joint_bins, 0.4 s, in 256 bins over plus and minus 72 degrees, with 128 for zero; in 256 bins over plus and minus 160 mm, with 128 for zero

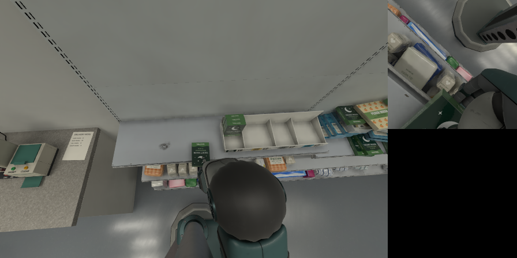R joints -101 42 133 -21 -171, -10 451 120, -8 89 -46, -3 -46 -89, 25, tips 15 27 124, 21 66 125, 4 68 125. Torso joints 938. Base. Head 90 62. Camera -60 238 890, 0 47 -88, 100 0 0

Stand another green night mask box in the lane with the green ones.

128 128 128 128 128 13 130 147 121 127 118 124 128 119 125 128 128 128 128 128 128
